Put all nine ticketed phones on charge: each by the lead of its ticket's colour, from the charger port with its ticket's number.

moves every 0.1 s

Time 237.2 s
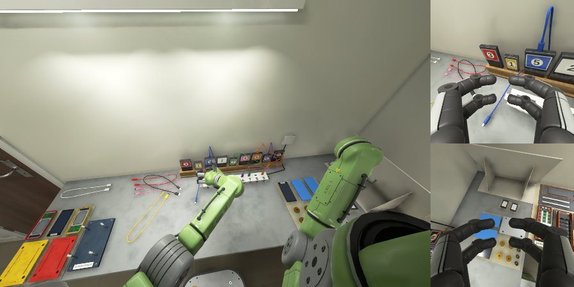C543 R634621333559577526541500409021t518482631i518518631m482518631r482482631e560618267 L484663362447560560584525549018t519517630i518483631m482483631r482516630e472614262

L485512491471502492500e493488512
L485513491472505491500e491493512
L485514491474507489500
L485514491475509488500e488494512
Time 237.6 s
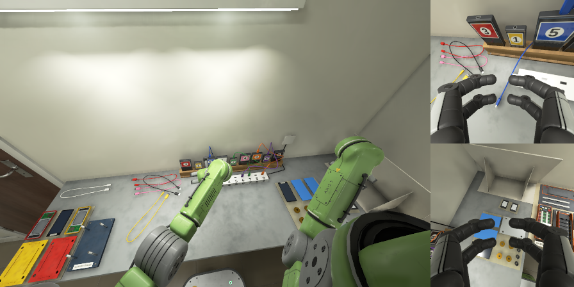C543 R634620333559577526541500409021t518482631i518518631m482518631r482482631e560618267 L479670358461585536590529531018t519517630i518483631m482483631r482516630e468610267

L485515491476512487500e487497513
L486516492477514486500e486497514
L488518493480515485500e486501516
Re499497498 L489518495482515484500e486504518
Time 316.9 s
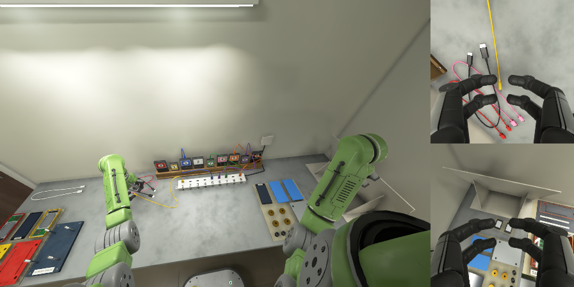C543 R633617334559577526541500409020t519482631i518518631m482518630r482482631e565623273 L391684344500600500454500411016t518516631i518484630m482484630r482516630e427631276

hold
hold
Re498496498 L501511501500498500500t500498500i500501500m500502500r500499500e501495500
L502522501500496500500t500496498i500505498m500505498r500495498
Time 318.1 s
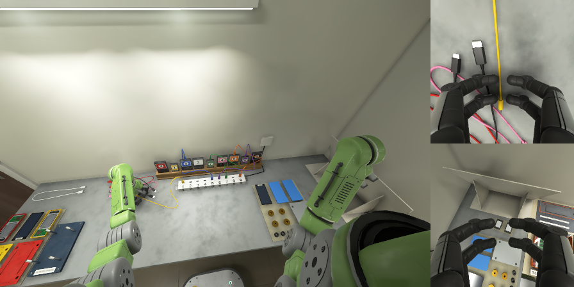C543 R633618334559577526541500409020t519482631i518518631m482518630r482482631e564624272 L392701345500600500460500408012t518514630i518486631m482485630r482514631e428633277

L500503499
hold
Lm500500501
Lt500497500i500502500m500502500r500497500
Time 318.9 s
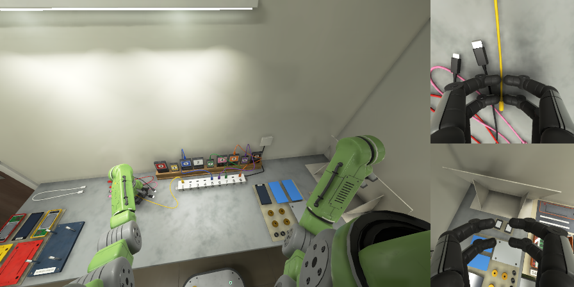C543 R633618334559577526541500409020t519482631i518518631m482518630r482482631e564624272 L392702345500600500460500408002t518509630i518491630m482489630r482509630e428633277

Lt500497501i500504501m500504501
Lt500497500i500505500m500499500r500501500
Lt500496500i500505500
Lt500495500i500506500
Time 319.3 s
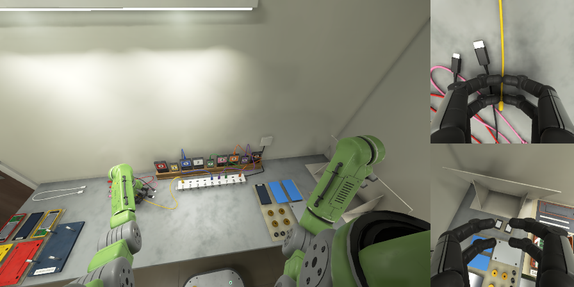C543 R633618334559577526541500409020t519482631i518518631m482518630r482482631e564624273 L392701346500600501460500408000t518506631i518493631m482489630r482509631e427633277

Lt500500499i500501499m500501500r500499499
Lt500490492i500516488m500515491r500484490
Lt500481484i500528475m500527479r500472478
Lt500476478i500534466m500532470r500468469
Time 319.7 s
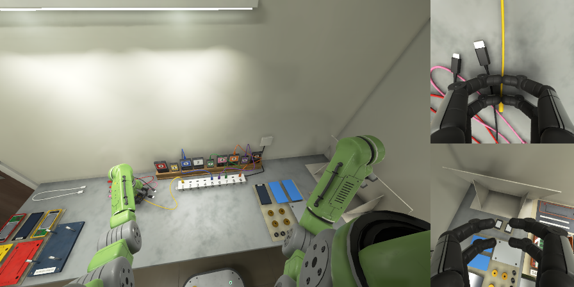C543 R633618334559577526541500409020t519482631i518518631m482518630r482482631e564624272 L392702345500600500460500408000t519505630i518493630m482491629r482506629e427632277

Li500534466r500468469
Lt500479481i500533469m500531473r500470472
Lt500481483i500531473m500529477r500472476
Lt500483486i500528477m500526481r500474480
L500501497t500485488i500526481m500523484r500477483
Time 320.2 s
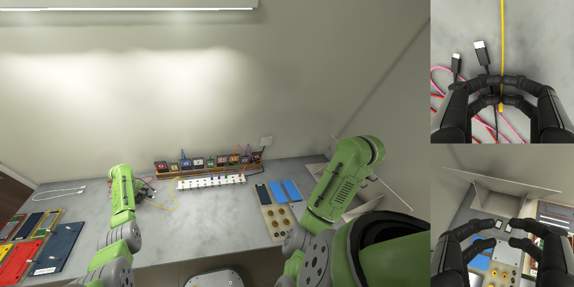C543 R633618334559577526541500409020t519482631i518518631m482518630r482482631e564624272 L392702345500600501460500408000t519505630i518493630m482491629r482506629e427633277

L500499497t500487490i500523484m500520487r500480486
L500495498t500489492i500519487m500517490r500483489
L500489498t500491493i500516490m500514492r500487492
L500482499t500493495i500512493m500510495r500490494
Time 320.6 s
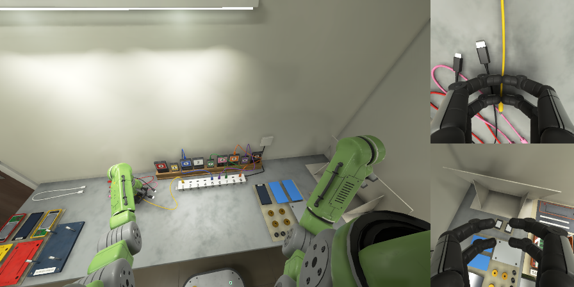C543 R633618334559577526541500409020t519482631i518518631m482518630r482482631e565624272 L392699345500600500460500408000t519506631i518493631m482491630r482506630e428633276

L500478499t500496497i500508496m500506497r500494497
L500474500i500507496m500505497r500495497
L501465499502501501500
L500454499504502502500i500508495m500506497r500494496
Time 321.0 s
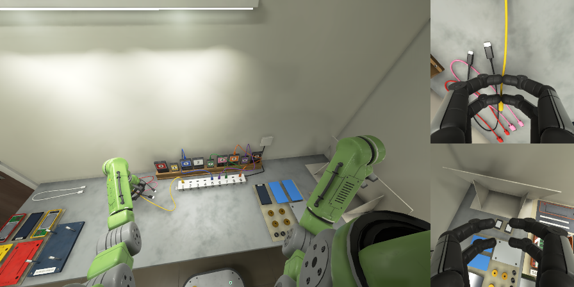C543 R633618334559577526541500409020t519482631i518518631m482518630r482482631e565624272 L392687345499600502459502409000t519506631i518493631m482491630r482506631e428631276

L500446498505503501500t500494496i500509494m500507496r500493495
L500442498506503500500i500510494m500508496r500492495
L499440498507502499500t500493496i500511494r500491495e496487499
L499440498508501498500t500493495i500512493m500510495r500491494e494487501
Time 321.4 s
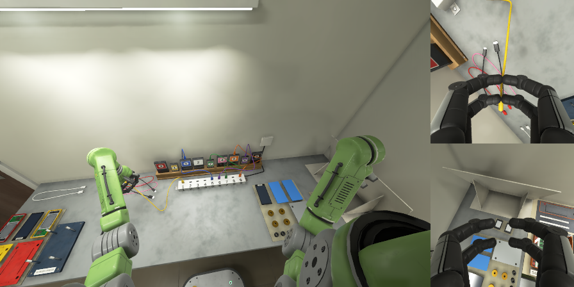C543 R633618334559577526541500409020t519482631i518518631m482518630r482482631e564624272 L392663345498599512456510411000t519506631i518493632m482491630r482506630e428628274

L499440499510499496500i500512492m500510494r500490493
L499441498512498495500t500492494i500513491m500511493r500489493
L499441497514497494500t500491494i500514491m500512493
L500442497515497495500r500487492
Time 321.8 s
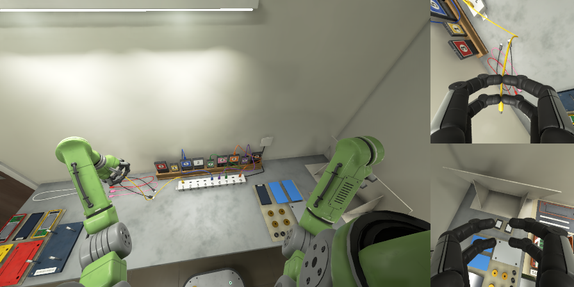C543 R633619334559577526541500409020t519482631i518518631m482518630r482482631e564624272 L392639345504595530460529413000t519506631i518493631m482491630r482506630e426621272

L500448498513497496500t500490493i500515490m500513492r500487491
L499457498510497497500i500516489m500514491r500486490
L500469499507498497500t500489492i500517488m500515491r500485490
L500479499505499498500m500516490
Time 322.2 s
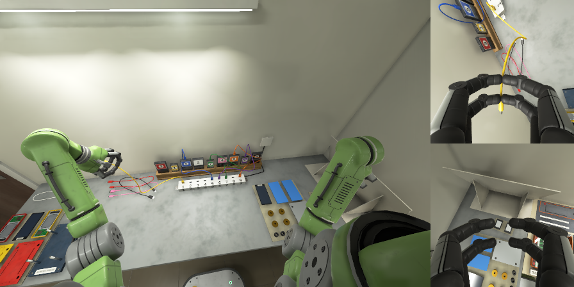C543 R633619334559577526541500409020t519482631i518518631m482518630r482482631e564624272 L392623345506590543465542417000t519506631i518494631m482491630r482506630e424615270

L500489499t500488492i500518488r500484489
Lt500488491i500519486m500517489r500483488
Lt500487491i500520486r500482488
Lt500487490m500518488r500482487
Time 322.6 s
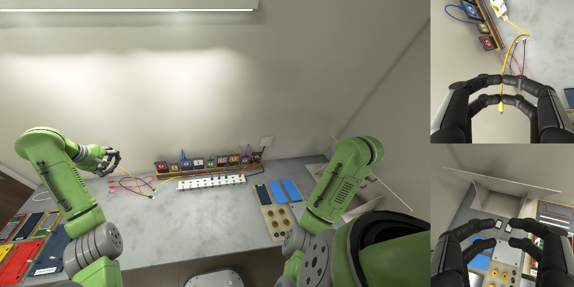C543 R633619334559577526541500409020t519482631i518518631m482518630r482482631e564624272 L392621345506590544465543417000t519506631i518494631m482491630r482506630e424613269

hold
Li500520485 B500502500
B501512500
B502525500
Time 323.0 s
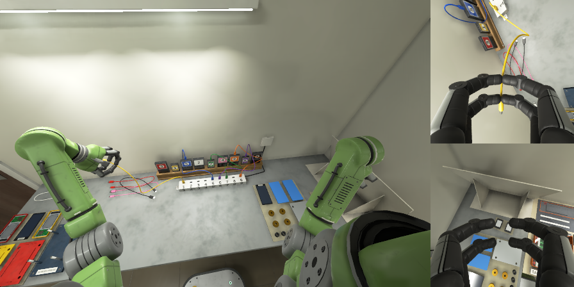C543 R633620334558577526541500409020t519482631i518518631m482518630r482482631e563624272 L391621345506590544464543417000t519506631i518494631m482491630r482506630e423613269

B502533500
Le504495496 B502529500
B501517500
hold
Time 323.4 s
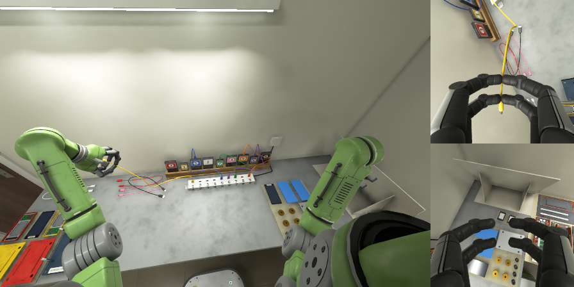C543 R635617334560576526541499409020t519482631i518518631m482518630r482482631e569624273 L394623345508590544465544417000t519506631i518494631m482491630r482506630e429613269

hold
Le503496497
hold
hold
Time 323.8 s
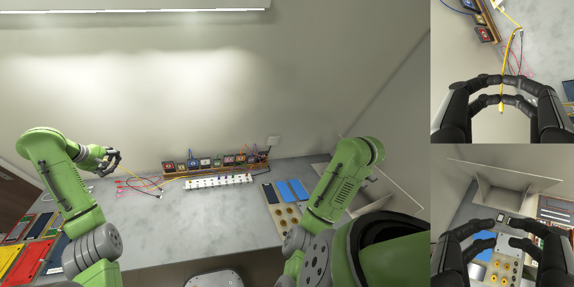C543 R632620334558577526541500409020t519482631i518518631m482518630r482482631e561624272 L391621345506590544464543417000t519506631i518494631m482491630r482506630e422612268

hold
hold
hold
hold
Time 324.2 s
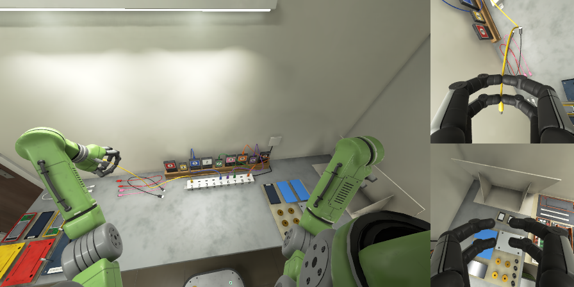C543 R634618334559576526541499409020t519482631i518518631m482518630r482482631e566624272 L392622345507590544465543417000t519506631i518494631m482491630r482506630e426612269

hold
L508500501503498497500
L510504503506495493500
L513509505509491489500
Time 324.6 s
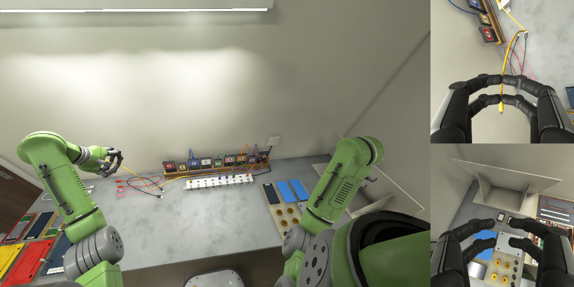C543 R633619334559577526541500409020t519482631i518518631m482518630r482482631e564624272 L394622346510587549471550418000t519506631i518494631m482491630r482506630e424614267

L517511507511488485500
L523513509513487481500
L527513510514486479500t500486489i500522483m500520486r500480485
L529514511514485479500t500483487i500525480m500523483r500477482
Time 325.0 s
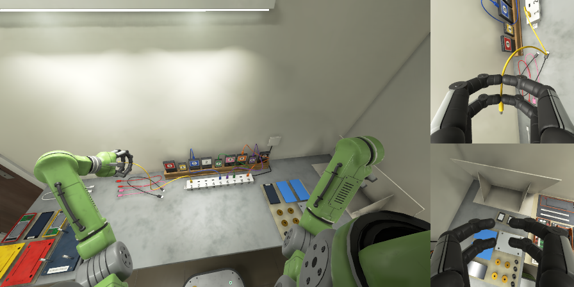C543 R633619334559577526541500409020t519482631i518518631m482518630r482482631e565624272 L405628351519572566503567426000t519506631i518494631m482491630r482506630e431624260

L529514512514486478500t500481484i500528476m500526479r500474478
L529514512514486478500t500479482i500530472m500529476r500471474
L528514513514486477500t500477479i500533468m500531472r500469470
L529514513513486477500t500476477i500535464m500534468r500467467
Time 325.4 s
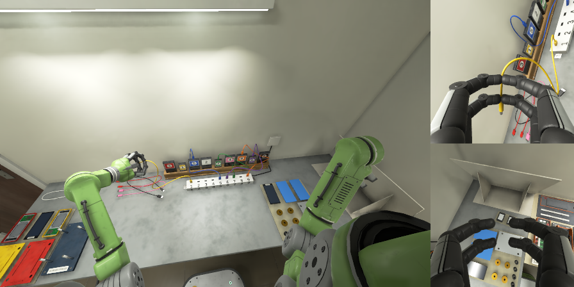C543 R633619334559577526541500409020t519482631i518518631m482518630r482482631e564624272 L417633358524551583539573444000t519505631i518493631m482491630r482506630e439634250

L529513512513487476500
L530513512513488476500
L531513513513488476500
L532513513513488476500
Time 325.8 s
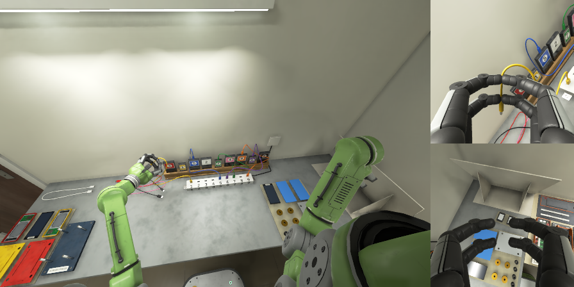C543 R633619334559577526541500409020t519482631i518518631m482518630r482482631e564624273 L429638364521528594570563465000t519505631i518494631m482491630r482506630e448640239

L531513513513488475500
L531513514513489475500
L532513514513489475500
L532513516513490475500
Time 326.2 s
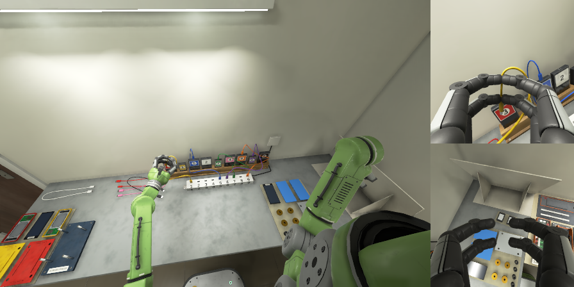C543 R633619334559577526541500409020t519482631i518518631m482518630r482482631e564624273 L442643370511505599592538488000t519505631i518494631m482491630r482506630e451643233

L530514517513490476500
L521512515510491481500t500477478i500534466m500532470r500468469
L511510512505493487500t500479481i500532470m500530474r500470473
L506507510503495491500t500482485i500528477m500526480r500474479
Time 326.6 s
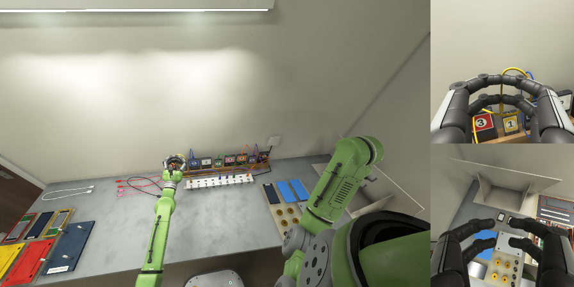C543 R633619334559577526541500409020t519482631i518518631m482518630r482482631e564624272 L449647376500492600599516502000t519505631i518494631m482491630r482506630e450649236

L507506509504495492500t500485488i500524482m500522485r500478484
L507505510505495491500t500487490i500520485m500518488r500481487
L505509514506495490500
L502513518507494490500t500487490
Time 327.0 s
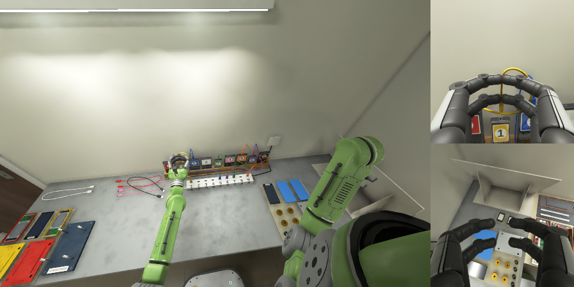C543 R633619334559577526541500409020t519482631i518518631m482518630r482482631e564624272 L451650382491485598599502510000t519505631i518494632m482491630r482506631e451650243

L499514516505495493500
L499514510
L498509503
L499504499500500500500
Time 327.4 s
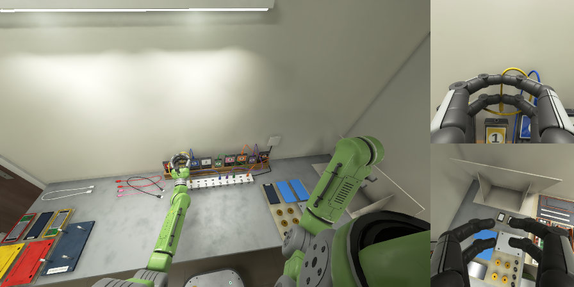C543 R633619334559577526541500409020t519482631i518518631m482518630r482482631e564624272 L451654386487482598599497513000t519505631i518494632m482491630r482506631e452649249

hold
hold
hold
hold
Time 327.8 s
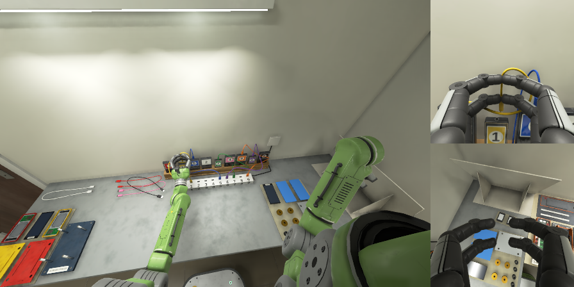C543 R633619334559577526541500409020t519482631i518518631m482518630r482482631e564624272 L451655386487482598599497513000t519505631i518494632m482491630r482506631e452649250

L498499500
L497499499
hold
hold
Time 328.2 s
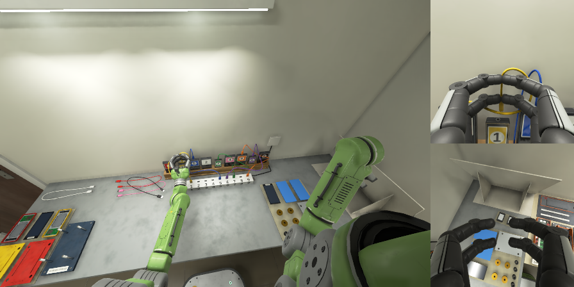C543 R633619334559577526541500409020t519482631i518518631m482518630r482482631e564624272 L451655386487482598599497513000t519505631i518494632m482491630r482506631e452649249

hold
L499501499500500501500
L498504499500500503500
L497505499499500503500
L497505499499500503500
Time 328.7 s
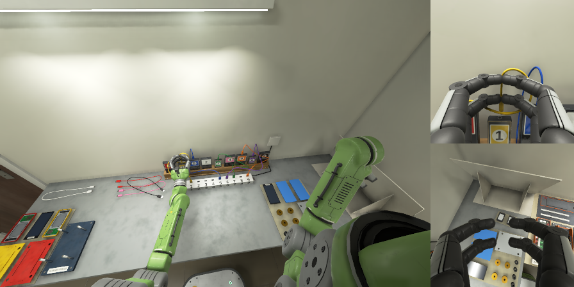C543 R633619334559577526541500409020t519482631i518518631m482518630r482482631e564624272 L450656386487483598599500513000t519505631i518494632m482491630r482506631e451649250

L498504499
L499504499
L500504499
L500505499
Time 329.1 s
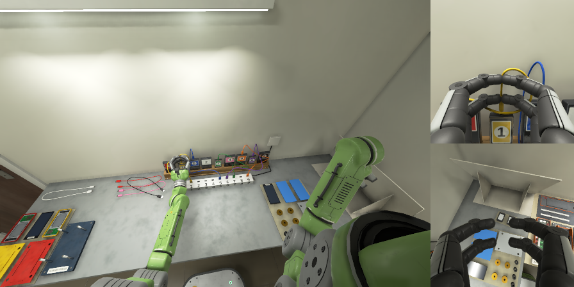C543 R633619334559577526541500409020t519482631i518518631m482518630r482482631e564624272 L450658386488483598599502513000t519505631i518494632m482491630r482506631e452649250

L499505498
L499506498t500485488i500524481m500522484r500478483
L499508498t500482485i500527477m500525480r500475479
L499510498t500480483i500530474m500528477r500472476
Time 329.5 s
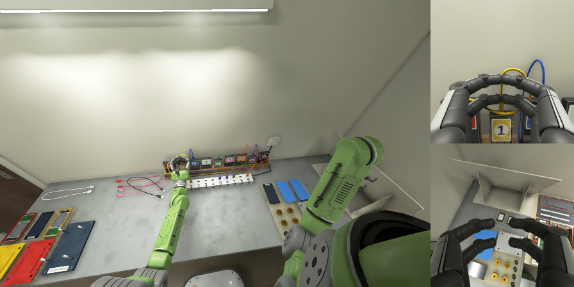C543 R633619334559577526541500409020t519482631i518518631m482518630r482482631e564624273 L450659386487482598599502513000t519505631i518494632m482491630r482506631e451649251

L499512498t500478480i500532469m500531473r500469471
L499513498t500476478i500534465m500533469r500467467
L499510498t500475476i500535463m500534467r500466465
hold
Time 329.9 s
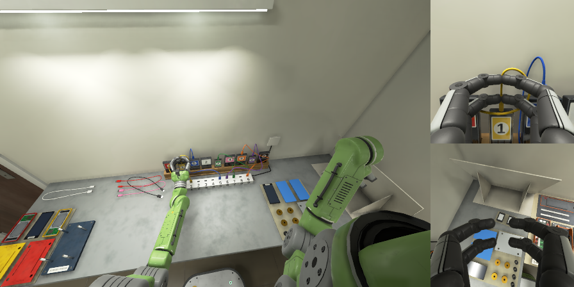C543 R633619334559577526541500409020t519482631i518518631m482518630r482482631e564624273 L450660387487481597599502513000t519505631i518494631m482491630r482506631e451649252

hold
L499510498
hold
L499509498
L499506498
